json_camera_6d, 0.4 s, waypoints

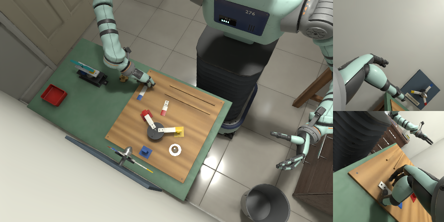R -91 -120 987, 11 37 92, 89 38 -26, 16, tips 14 19 90, 14 59 91, 5 36 62. L 336 115 660, -100 -1 0, 1 -87 48, 81, tips 13 10 103, 18 -89 104, 3 -89 105. Base. Camera 867, -11 -37 -92
{"right": {"position": [-0.091, -0.120, 0.987], "rotation": [0.446, -0.849, 0.283, 0.888, 0.379, -0.261], "gripper": 0.016, "thumb": [0.014, 0.019, 0.090], "index": [0.014, 0.059, 0.091], "middle": [0.005, 0.036, 0.062]}, "left": {"position": [0.336, 0.115, 0.660], "rotation": [0.000, -0.484, -0.875, 0.006, -0.875, 0.484], "gripper": 0.081, "thumb": [0.013, 0.010, 0.103], "index": [0.018, -0.089, 0.104], "middle": [0.003, -0.089, 0.105]}, "base": [0.000, 0.000, 0.000]}

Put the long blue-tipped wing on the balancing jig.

{"right": {"position": [-0.089, -0.114, 1.002], "rotation": [0.446, -0.847, 0.290, 0.888, 0.378, -0.262], "gripper": 0.016, "thumb": [0.014, 0.019, 0.090], "index": [0.014, 0.060, 0.091], "middle": [0.005, 0.036, 0.062]}, "left": {"position": [0.336, 0.115, 0.660], "rotation": [0.002, -0.484, -0.875, 0.005, -0.875, 0.484], "gripper": 0.081, "thumb": [0.013, 0.010, 0.103], "index": [0.018, -0.089, 0.104], "middle": [0.003, -0.089, 0.105]}, "base": [0.000, 0.000, 0.000]}
